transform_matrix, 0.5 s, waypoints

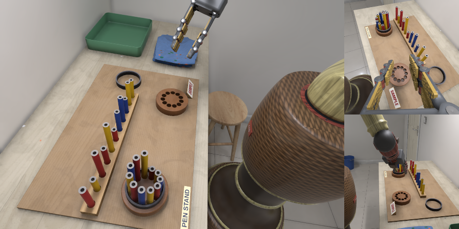R 491 -39 236, 27 64 -72, 95 -28 10, 41. Camera 435 506 553, 7 -65 -75, -97 -23 10
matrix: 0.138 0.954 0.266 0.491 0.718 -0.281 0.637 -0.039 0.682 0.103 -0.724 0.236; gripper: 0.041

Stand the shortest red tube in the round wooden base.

matrix: 0.039 0.999 0.011 0.569 0.977 -0.041 0.208 0.108 0.208 0.002 -0.978 0.209; gripper: 0.026
